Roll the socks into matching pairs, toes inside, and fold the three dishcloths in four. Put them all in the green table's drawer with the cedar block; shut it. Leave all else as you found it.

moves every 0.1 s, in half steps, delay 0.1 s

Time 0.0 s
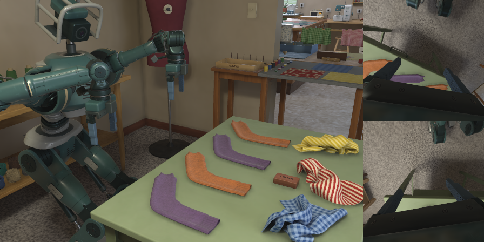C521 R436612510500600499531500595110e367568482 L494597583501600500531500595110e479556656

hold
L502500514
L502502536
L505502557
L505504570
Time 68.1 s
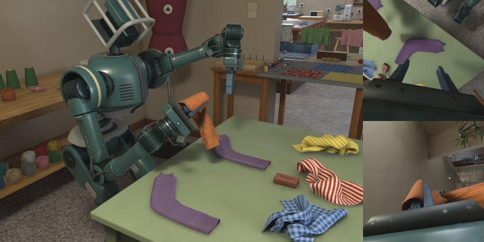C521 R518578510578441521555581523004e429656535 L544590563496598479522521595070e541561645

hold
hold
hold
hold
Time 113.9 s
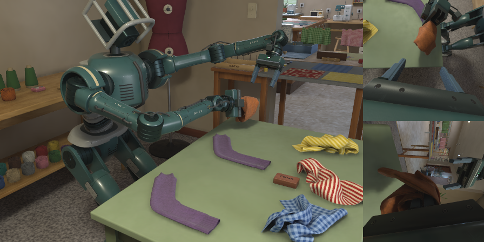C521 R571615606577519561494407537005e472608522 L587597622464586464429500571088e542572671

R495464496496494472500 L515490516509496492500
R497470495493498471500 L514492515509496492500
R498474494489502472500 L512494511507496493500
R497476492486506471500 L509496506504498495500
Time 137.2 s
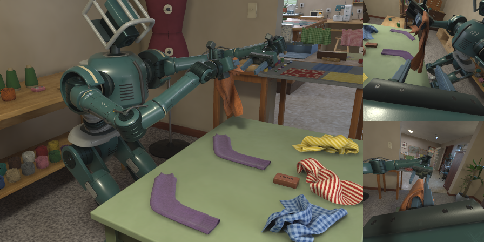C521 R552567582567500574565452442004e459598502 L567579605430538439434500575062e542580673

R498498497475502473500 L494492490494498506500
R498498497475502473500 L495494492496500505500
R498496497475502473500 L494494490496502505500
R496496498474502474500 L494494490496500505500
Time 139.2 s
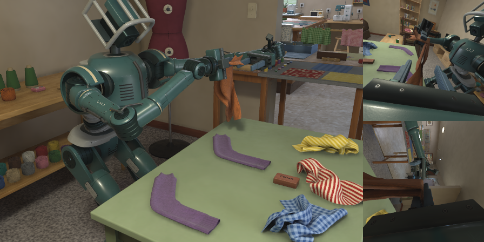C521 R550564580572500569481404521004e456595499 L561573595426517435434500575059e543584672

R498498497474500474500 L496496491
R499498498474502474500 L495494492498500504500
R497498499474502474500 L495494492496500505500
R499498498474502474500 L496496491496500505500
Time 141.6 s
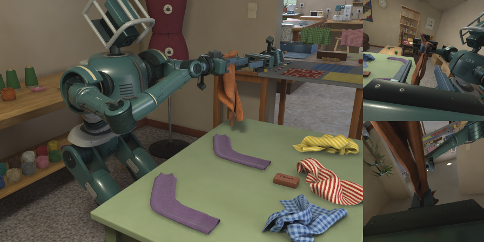C521 R549563579575498566434493575004e454589496 L558569587425500434434500575059e543588670

E516485
E539464
E556448
E555449
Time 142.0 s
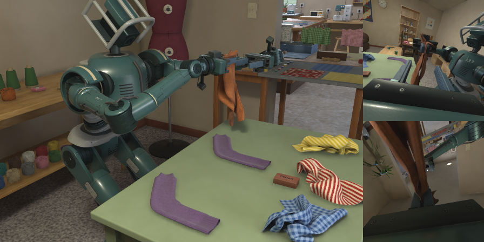C521 R549563579575498566434493575004e454589496 L558569587425500434434500575059e543588670

hold
hold
hold
hold
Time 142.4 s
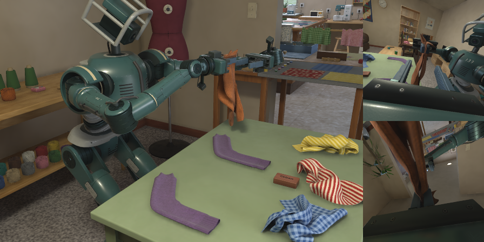C521 R549563579575498566434493575004e454589496 L558569587425500434434500575059e543588670

hold
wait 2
L488500489
L476500479500500500497
L466500469e499500504
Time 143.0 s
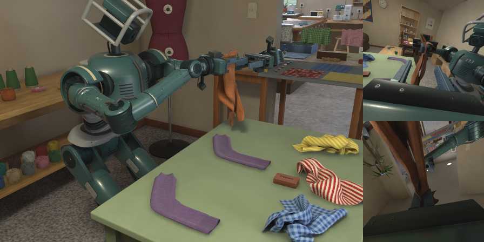C521 R549563579575498566434493575004e454589496 L556569586425500434434500575059e543588670

L461500465e499496504
L455500460
L455500460
L458502463
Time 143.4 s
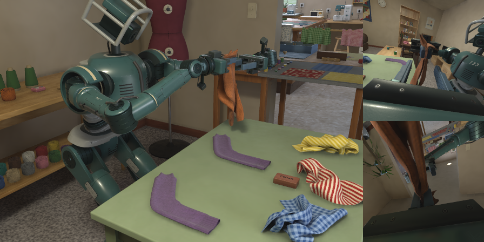C521 R549563579575498566434493575004e454589496 L548569578425500434434500575056e543588670

L464500468500500500496
L473500475
L482500483
L491500492
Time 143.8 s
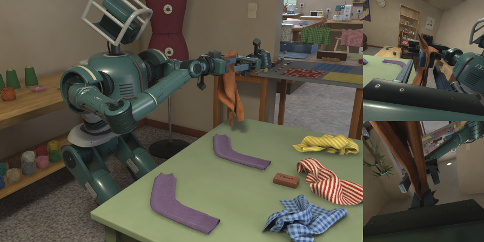C521 R549563579575498566434493575004e454589496 L541569572425500434434500575052e543589669

hold
hold
L500500500500500500494
hold
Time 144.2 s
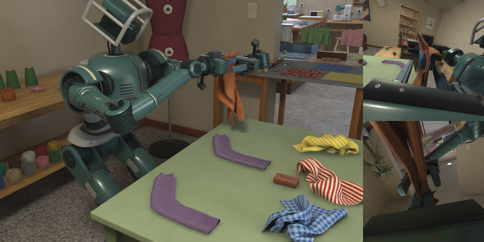C521 R549563579575498566434493575004e454589496 L540569571425500434434500575050e543589669

L500500500500500500494
L500500500500500500494
L500500500500500500494
L500500500500500500494
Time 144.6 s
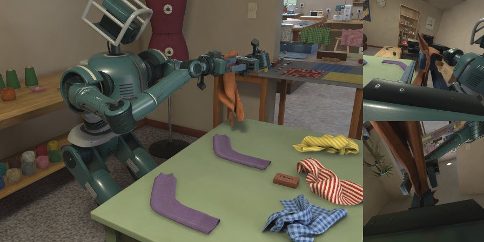C521 R549563579575498566434493575004e454589496 L540569571425500434434500575038e543589669

L500500500500500500494
L500500500500500500494
L500500500500500500494
L500500500498500501494
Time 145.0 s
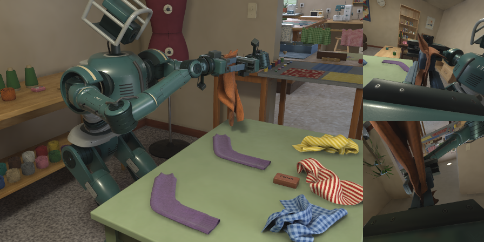C521 R549563579575498566434493575004e454589496 L540569571425500434434500575026e543589669

L500498500498500501494
L500500500500500500494
L500500500500500500494
L500500500500500500494
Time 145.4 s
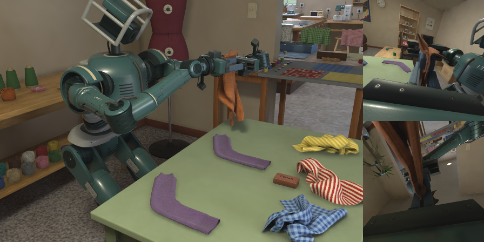C521 R549563579575498566434493575004e454589496 L540569571425500434434500575014e543589669

L500500500500500500495
L500500500500500500497
L500500500500500500497
hold
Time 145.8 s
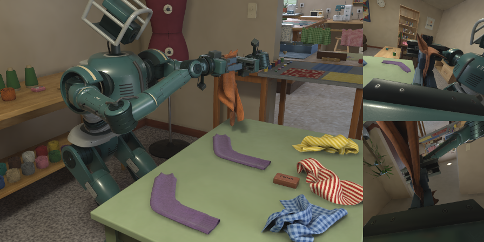C521 R549563579575498566434493575004e454589496 L540569571425500434434500575004e543589669

hold
L502500499500500500497
hold
hold
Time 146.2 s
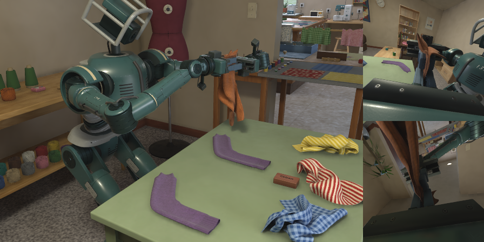C521 R549563579575498566434493575004e454589496 L540569571425500434434500575004e543589669

hold
L502500499500498500504
hold
hold
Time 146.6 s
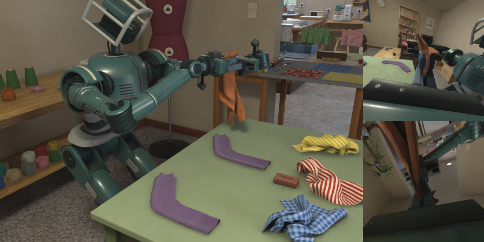C521 R549563579575498566434493575004e454589496 L540569571425500434434500575004e543589669

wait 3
R498500501500500500516
hold
L500500500
hold
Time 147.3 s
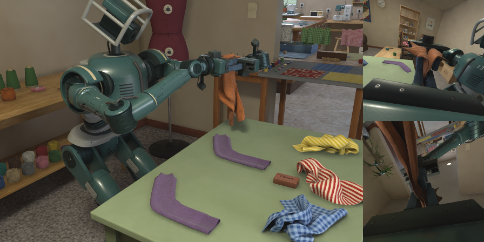C521 R549563579575498566434493575020e454589496 L540569571425500434434500575004e543589669

R499498498
R499494498
R497490497
R494484496
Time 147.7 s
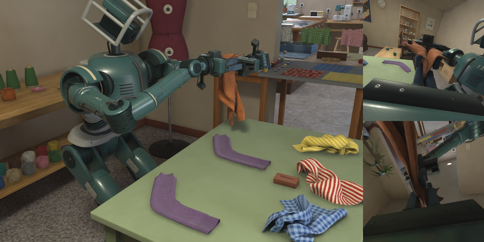C521 R548562579575498566434493575020e453588496 L540569571425500434434500575004e543589669

R492480494
R492478494
R492480494
R494482494
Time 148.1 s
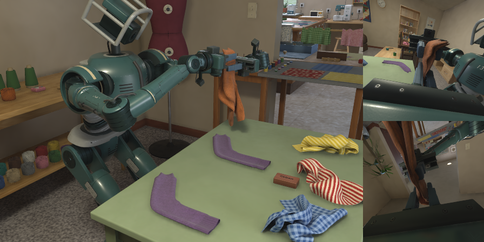C521 R547558577575498566434493575020e452586495 L540569571425500434434500575004e543589669

R496488495
hold
R500500500
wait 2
R497498499
R494496496500500500497
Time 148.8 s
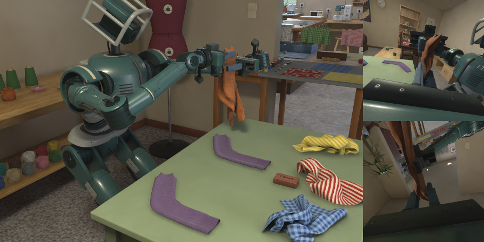C521 R546556577575498566434493575020e452585495 L540569571425500434434500575004e543589669

R492494494
R494496496e492492494
R497498497
hold
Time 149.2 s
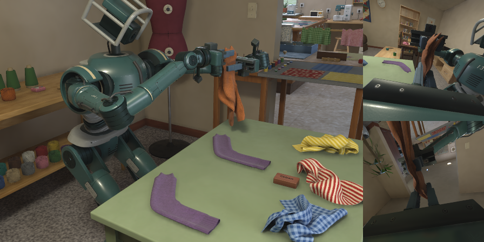C521 R545555576575498566434493575017e450584494 L540569571425500434434500575004e543589669

hold
R500500500500500500483
hold
hold
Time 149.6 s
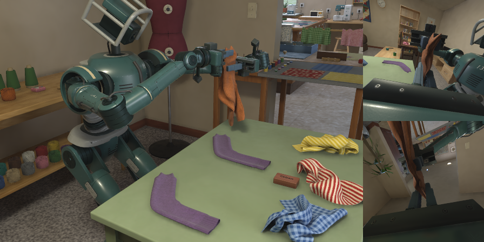C521 R545555576575498566434493575004e450584494 L540569571425500434434500575004e543589669

hold
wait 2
L500500500500500500540
L500500500500500500540
L500500500500500500537
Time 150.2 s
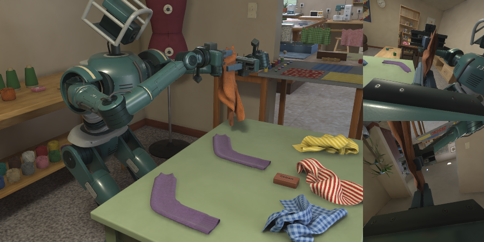C521 R545555576575498566434493575003e450584494 L540569571425500434434500575013e543589669

hold
hold
hold
hold
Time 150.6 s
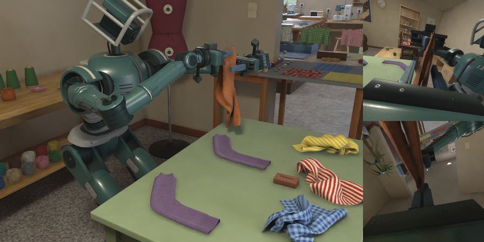C521 R545555576575498566434493575003e450584494 L540569571425500434434500575045e543589669

hold
L505500503
L511500509
L523500518
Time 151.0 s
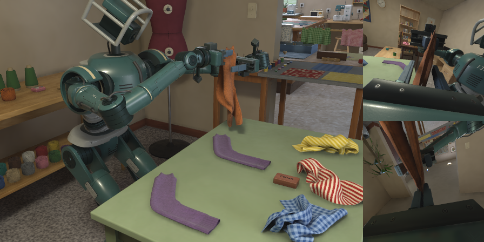C521 R545555576575498566434493575003e450584494 L541569571425500434434500575045e543589669

L535500528500500500503
L544500536
L549500540e501490502
L548500541e501486502
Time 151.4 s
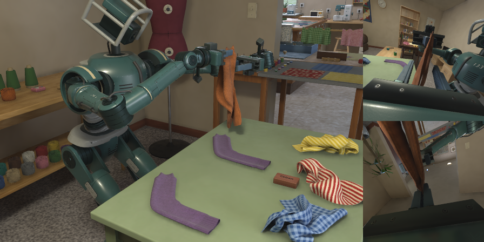C521 R545555576575498566434493575003e450584494 L549569578425500434434500575048e543588670

L541500539e502492499
L534502539504500494504
L529506537511500488500
L524512534517500482500
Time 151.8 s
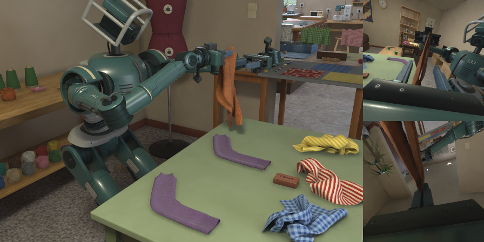C521 R545555576575498566434493575003e450584494 L557569586425503434434500575052e543586670

L523518532518502479500
L524522534518502479505
L522524535519500481500
L522524533516500480500
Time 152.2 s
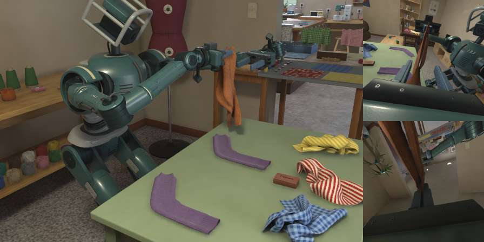C521 R545555576575498566434493575003e450584494 L562573593427522436434500575057e543582670

L523528532516500480500
L523530532518500479505
L522530533518500479500
L520528529518500479503
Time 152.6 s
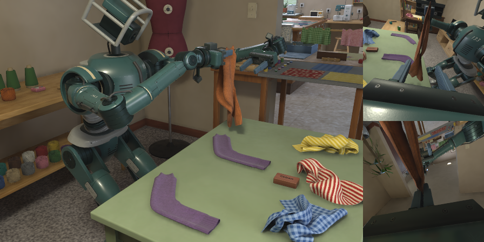C521 R545555576575498566434493575003e450584494 L567579600432541440434500575062e543579670

L520530529518500479500
L520528527518500479500
L517526526518500479500
L517522524517500482505
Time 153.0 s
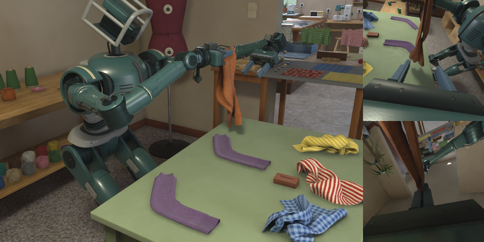C521 R545555576575498566434493575003e450584494 L571585606439558446434500575065e542576671

L516520522517502482500
L512516517514502485500
L506506506508500491500
hold
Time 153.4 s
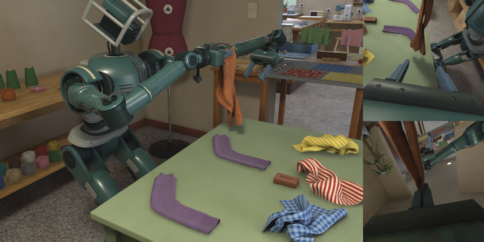C521 R545555576575498566434493575003e450584494 L574588610446570453434500575070e542575672

L500500500
hold
hold
R501502502512500511500
R501504502523498520500
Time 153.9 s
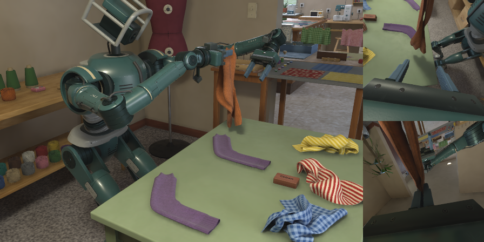C521 R545556576575498566434488575003e451584494 L574588610447571453434500575070e542575672

R503506503527498525500
R503506501528498526500
R501504504529498528500
R501504502528498526500
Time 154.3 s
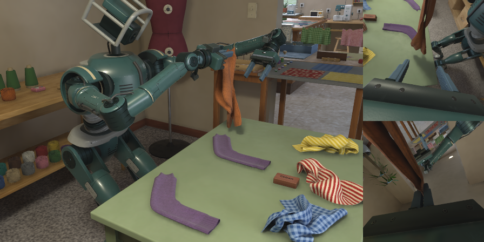C521 R545557576574499567438462568003e452586494 L574588610447571453434500575070e542575672

R503506501528498526500
R503506501528498526500
R501506504528498526500
R501506504528498526500
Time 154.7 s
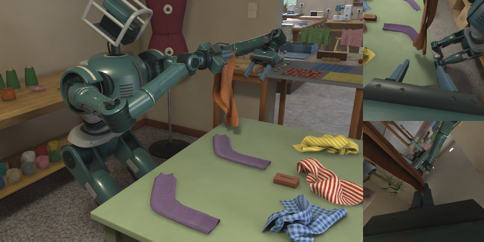C521 R546558577574500568447437557003e452588495 L574588610447571453434500575070e542575672

R503506503528498526500
R503506501528498526500
R503506501528498526500
R503504501528498526500
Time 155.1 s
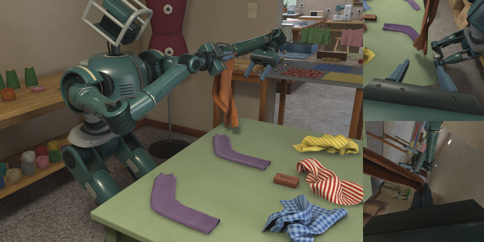C521 R546559577573500569460418542003e453590496 L574588610447571453434500575070e542575672

R501504504528500526500
R501506502529500528500
R501506502528500526500
R503506501528498526500e500498500
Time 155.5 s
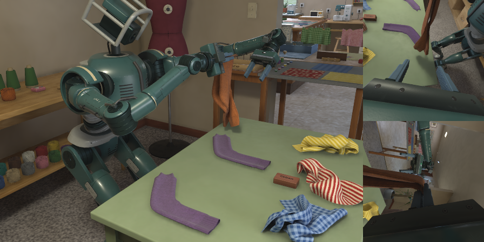C521 R547560578572500569478405523003e453590496 L574588610447571453434500575070e542575672

R503506503528498526500
R503504501529500528500
R503506501527500529500
R503506501526500527500
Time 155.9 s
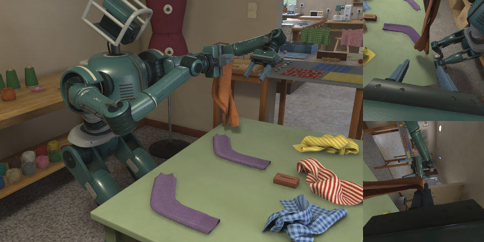C521 R547561578571501570498400503003e453590496 L574588610447571453434500575070e542574672

R503506503528500526500
R503506503528500526500
R503504501528500526500
R503504501528500526500
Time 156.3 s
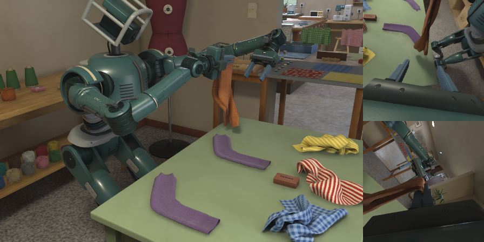C521 R548562579571500570517403483003e454590496 L574588610447571453434500575070e542574672

R503506501528500526500
R503506501529502528500
R503506501529502528500
R501504502528500526500
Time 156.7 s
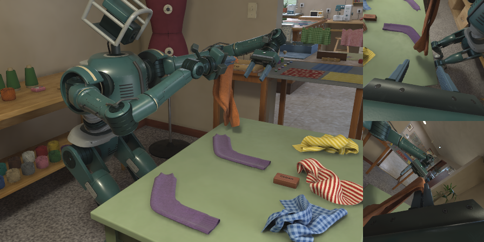C521 R548564579572500570535414464003e454590496 L574588610447571453434500575070e542574672

R503506503528500526500
R503504503528500526500
R503504501528500526500
R503506501528500526500
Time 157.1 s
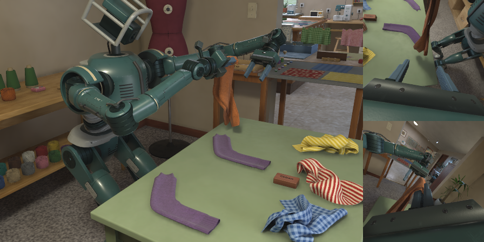C521 R549565579571500570551431448003e454591497 L574588610447571453434500575070e542574672

R503506501528502526500
R503506503528502526500
R503504501528500526500
R503506501529500528500
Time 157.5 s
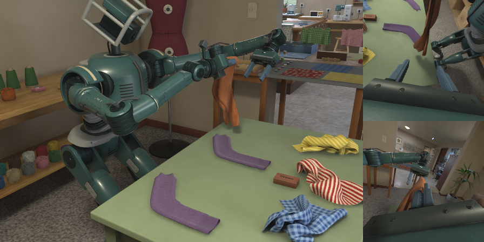C521 R549566580572500570562454436003e454591497 L574588610447571453434500575070e542574672

R503506501529500528500
R501504504528500526500
R503506501528500526500
R503506501526500527500
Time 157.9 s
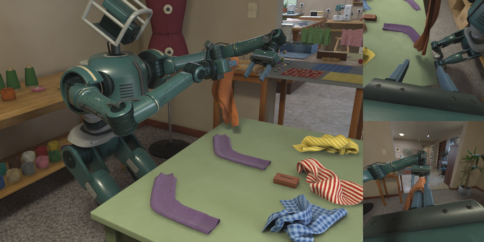C521 R550567580572500570568481430003e454591497 L574588610447571453434500575070e542574672

R503506501526500527500
R501504504528500526500
R503504501529500528500
R503506501529500528500
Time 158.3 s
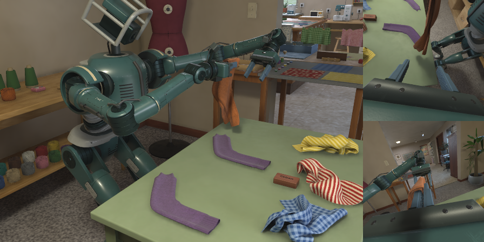C521 R550568581571500570570509429003e455591497 L574588610447571453434500575070e542574672

R503506501528500526500
R501506504528500526500
R501504502528500526500
R503504501526500527500
